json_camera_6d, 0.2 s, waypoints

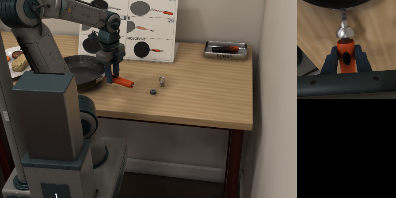R -131 -79 1568, 3 83 55, 57 -47 67, 29. Base. Camera 1723, -3 -83 -55
{"arm": {"position": [-0.131, -0.079, 1.568], "rotation": [-0.823, -0.291, 0.488, 0.567, -0.472, 0.675], "gripper": 0.029}, "base": [0.000, 0.000, 0.000]}

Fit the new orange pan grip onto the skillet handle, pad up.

{"arm": {"position": [-0.140, -0.083, 1.573], "rotation": [-0.818, -0.297, 0.493, 0.575, -0.470, 0.670], "gripper": 0.000}, "base": [0.000, 0.000, 0.000]}
